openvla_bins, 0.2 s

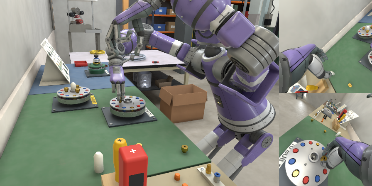R -88 17 949, -2 94 35, 14 35 -93, 18, tips 15 30 124, 25 63 125, 6 62 126, -10 43 56. L -38 -122 608, -2 94 34, 99 -2 10, 44, tips 15 -17 124, 24 -77 126, 6 -76 125, -10 -40 66. Base. Camera 436, 2 -94 -34

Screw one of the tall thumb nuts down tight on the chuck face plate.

128 128 128 129 62 104 58 128 125 128 128 131 128 128 132 128 128 128 128 128 128 128 128 128 128 118 128 128 128 128 128 128 128 128 128 128 128 128 128 128 128
